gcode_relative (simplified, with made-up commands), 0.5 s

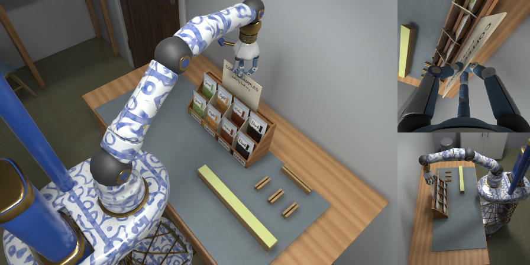R 643 44 319, -2 -1 -100, 100 -5 -2, 0, tips 0 -9 146, 4 4 145, -6 4 144. Base. Camera -55 -486 1078, 41 45 -79, 74 -67 0

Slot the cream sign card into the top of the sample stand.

G91 G1 X-1.4 Y-0.2 Z-24.6 A0.0 B0.0 C0.0 S23.8
